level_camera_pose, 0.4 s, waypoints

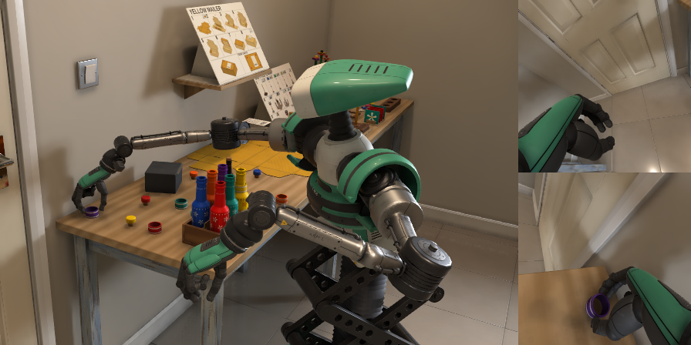R -492 793 1657, 0 100 1, -96 0 -28, 41, tips 15 19 125, 24 75 126, 6 75 125, -10 40 66, -22 39 59. L -77 629 949, 0 100 -1, 100 0 -5, 13, tips 15 -33 124, 24 -61 125, 6 -61 125, -10 -40 66, -21 -40 59. Base. Camera 822, 2 36 93, 100 -5 0
R377698664500600501404500472041t500500500i500500500m500500500r500500500l500500500 L481657487500600499600500495013t500500500i500500500m500500500r500500500l500500500 B500500500

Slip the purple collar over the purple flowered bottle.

R377700664500600501404500472021t500501499i500495499m500492500l501500499 Lt500501500
